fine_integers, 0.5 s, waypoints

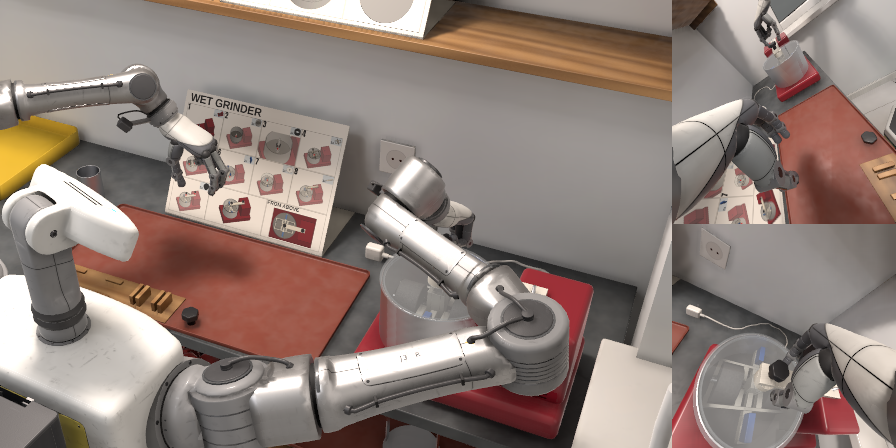R 642 -311 258, -3 -3 -100, 96 -29 -2, 25, tips 14 24 134, 16 83 136, 7 47 80, -11 44 71. L 656 229 238, 0 -1 -100, -22 98 -1, 54, tips 13 -16 134, 26 -85 136, 7 -86 136, -11 -44 71. Base. Camera -503 -682 1197, 72 37 -59, 46 -89 1
64199,-31086,25820,25113,18709,-613,2521,1416,2359,13381,1577,8325,13579,676,4674,7976,-1079,4368,7080,65638,22921,23794,3454,-31174,95,5395,1284,-1553,13389,2584,-8533,13561,699,-8604,13557,-1061,-4355,7095,0,0,0

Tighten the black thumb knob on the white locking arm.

65098,-31515,25714,25137,18684,-649,1945,1448,2312,13385,1591,7035,13361,668,4697,7925,-1077,4301,7037,65543,22875,23879,3455,-31185,86,5415,1254,-1519,13386,2586,-8601,13560,698,-8607,13553,-1061,-4351,7084,-11,-16,-5
